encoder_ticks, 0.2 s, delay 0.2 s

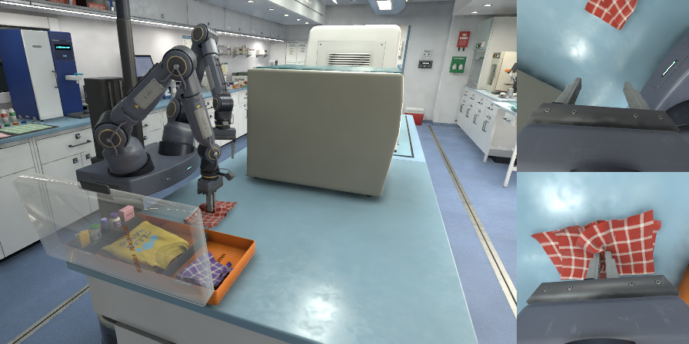R joints -28 56 -11 119 -36 17 57, 356 -65 27, 0 0 -100, 0 -100 0, 9. L joints -21 15 -12 139 -24 31 -30, 285 161 160, 1 -9 -100, -87 -49 4, 79. Torso joints 595. Base. Camera 932 -1031 579, -35 87 -34, 93 38 2
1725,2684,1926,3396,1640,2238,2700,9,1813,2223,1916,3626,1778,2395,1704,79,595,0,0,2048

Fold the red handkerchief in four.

1724,2684,1925,3396,1642,2237,2703,36,1813,2223,1916,3626,1778,2395,1704,79,595,0,0,2048
